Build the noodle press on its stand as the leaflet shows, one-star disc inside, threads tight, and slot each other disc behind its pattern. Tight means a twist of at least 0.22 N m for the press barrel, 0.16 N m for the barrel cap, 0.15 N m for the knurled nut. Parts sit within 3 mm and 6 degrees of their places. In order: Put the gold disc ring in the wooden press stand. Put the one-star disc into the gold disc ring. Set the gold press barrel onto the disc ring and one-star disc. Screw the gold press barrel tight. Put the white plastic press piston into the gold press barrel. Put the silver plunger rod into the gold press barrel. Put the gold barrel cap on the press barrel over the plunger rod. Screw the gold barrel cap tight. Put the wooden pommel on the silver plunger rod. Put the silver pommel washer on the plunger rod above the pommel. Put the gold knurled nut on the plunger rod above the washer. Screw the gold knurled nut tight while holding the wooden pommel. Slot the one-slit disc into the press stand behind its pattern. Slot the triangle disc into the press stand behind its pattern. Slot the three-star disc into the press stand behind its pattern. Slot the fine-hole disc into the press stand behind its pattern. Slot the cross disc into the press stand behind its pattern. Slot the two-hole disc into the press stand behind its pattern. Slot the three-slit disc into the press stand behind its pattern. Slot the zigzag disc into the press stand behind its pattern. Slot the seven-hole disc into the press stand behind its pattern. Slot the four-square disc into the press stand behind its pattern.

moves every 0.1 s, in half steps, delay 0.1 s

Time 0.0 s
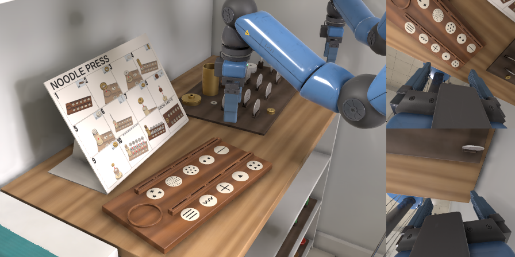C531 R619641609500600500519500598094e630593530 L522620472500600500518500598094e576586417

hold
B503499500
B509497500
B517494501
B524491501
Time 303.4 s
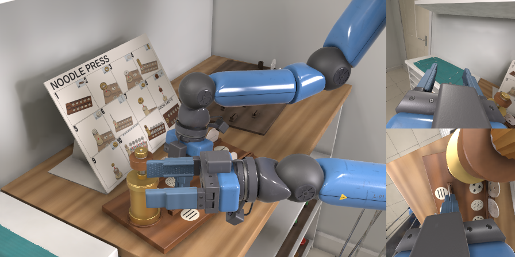C531 R493651435488599489424498565001e574592472 L481601375400500492492500600064e619605387

R497502500
R499500499500500500517
R500500500
hold
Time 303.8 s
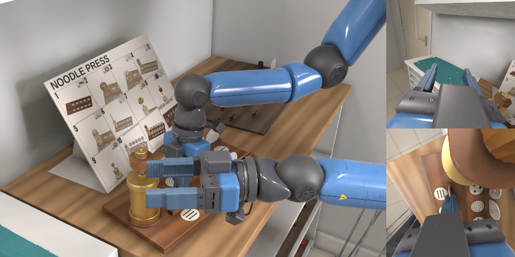C531 R492652435490599488424500565001e572592472 L481601375400500492492500600064e619605387

hold
hold
hold
hold
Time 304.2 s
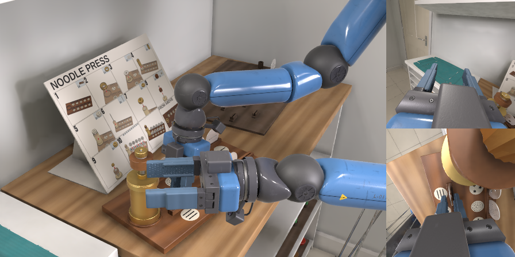C531 R492652435490599488424500565018e572592472 L481601375400500492492500600064e619605387

hold
hold
hold
R502472504
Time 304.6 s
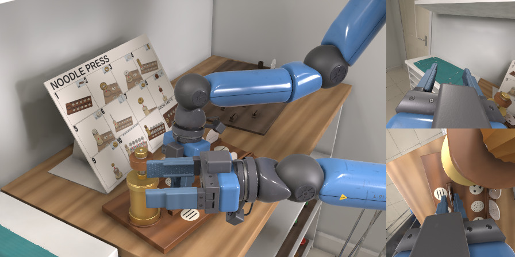C531 R492652435490599488424500565018e572592472 L481601375400500492492500600064e619605387

R505448510
R513444528
R524454548501498499500
R536474579501496499500
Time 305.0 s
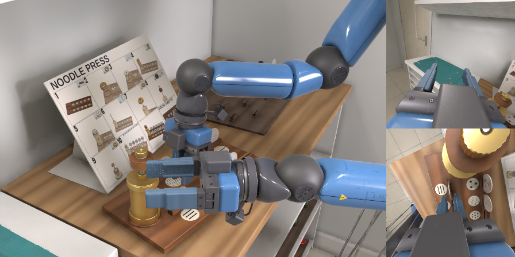C531 R493644438489599488424500565018e574593474 L481601375400500492492500600064e619605387

R547494602501496499500
R554504616503496497500
R555504618504496498500
R555506618504496498500
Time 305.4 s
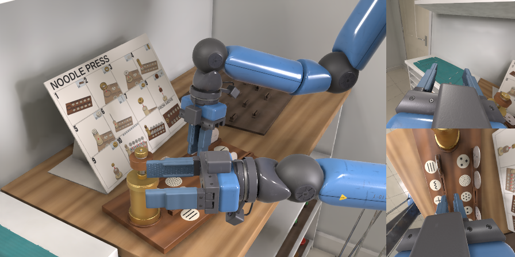C531 R503640458490599489422500563018e584600483 L481601375400500492492500600064e619605387

R557506616503494497500
R555506615503494497500
R555506618506496497500
R554506619506496497500
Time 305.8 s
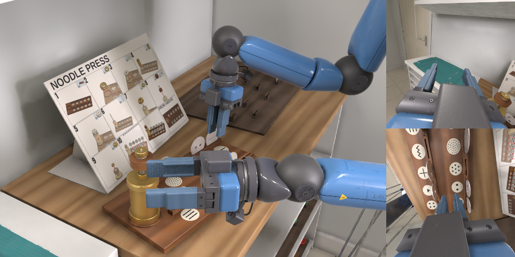C531 R515641483492599490420499560018e597604491 L481601375400500492492500600064e619605387

R555506618504496498500
R555506618503496497500
R555506618503496497500
R555504618504496498500
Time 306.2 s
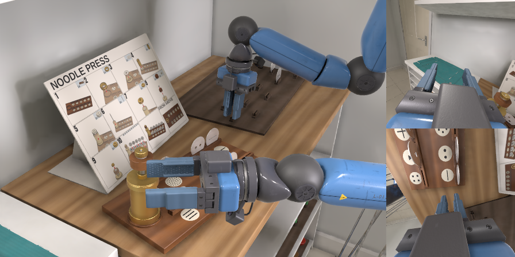C531 R525642506493599492419499558018e605606495 L481601375400500492492500600064e619605387

R555504618504496498500
R555504618506496497500
R555506618506496497500
R555506618503494497500
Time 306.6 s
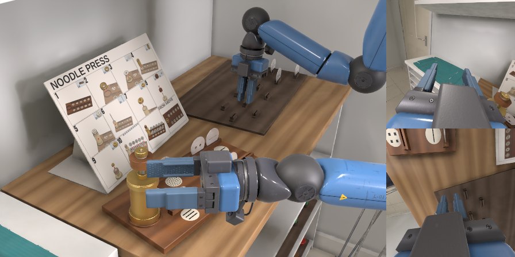C531 R539643535495600494417499555018e608606499 L481601375400500492492500600064e619605387

R555506618503494497500
R554504619506496497500
R554504619506496497500
R557504619504496498500
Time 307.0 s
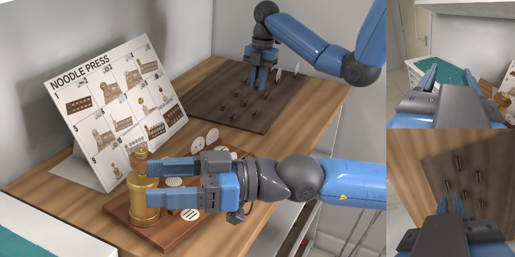C531 R549644557496600495415499552018e606605506 L481601375400500492492500600064e619605387

R557504619504496498500
R557504619503496497500
R555504618503496497500
R554504619506496497500
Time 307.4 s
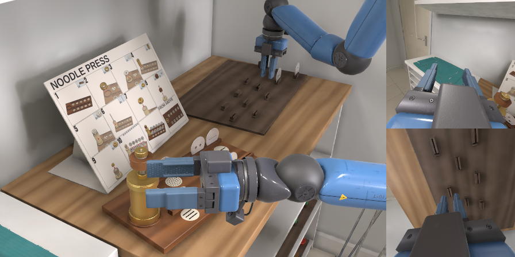C531 R563645585498600497413500549018e603601519 L481601375400500492492500600064e619605387

R555504618506496497500
R552504609504496498500
R546504595504496498500
R531512564
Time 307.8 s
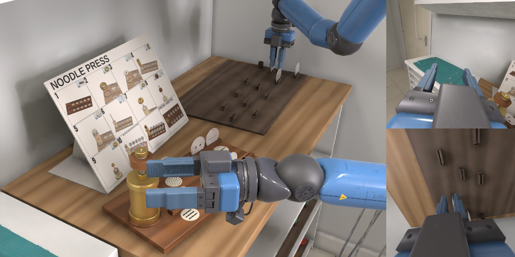C531 R573646607499600499412500547018e603594536 L481601376400500492492500600064e619605387

R516520533501498499500
R505514513
hold
R500500500
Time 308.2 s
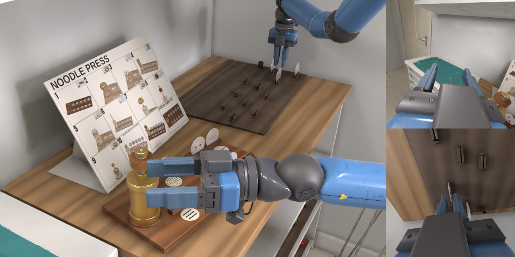C531 R578650619500600499411500545018e603589543 L481601376400500492492500600064e619605387

hold
hold
hold
hold
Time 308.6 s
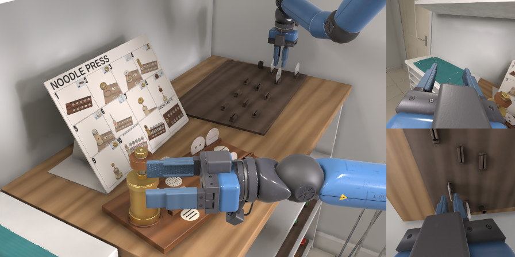C531 R578650619500600500411500545018e603589543 L481601375400500492492500600064e619605387

hold
R500510500
R501520499
R501524499
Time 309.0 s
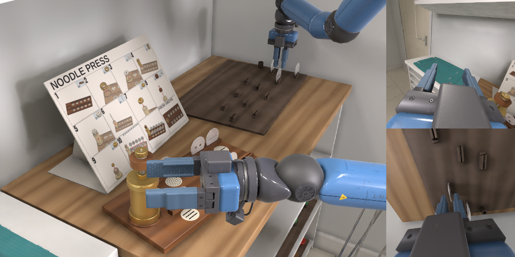C531 R578651619500600500411500545018e603589543 L481601375400500492492500600064e619605387

R500522500
R500512500
hold
hold
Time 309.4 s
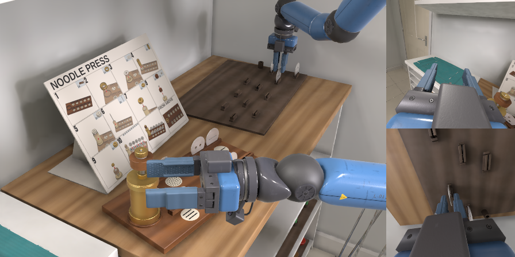C531 R578655619500600500411500545018e603589544 L481601375400500492492500600064e619605387

R500498500500500500482
hold
hold
R500500500
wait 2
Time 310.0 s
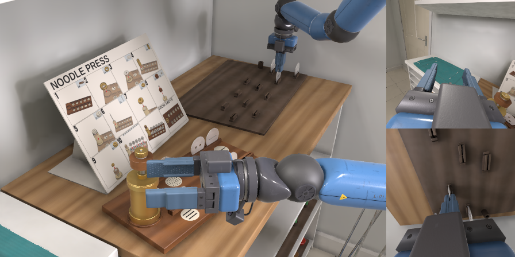C531 R578655619500600500411500545001e603589544 L481601375400500492492500600064e619605387

hold
hold
R500476500
R500454497
R494452486
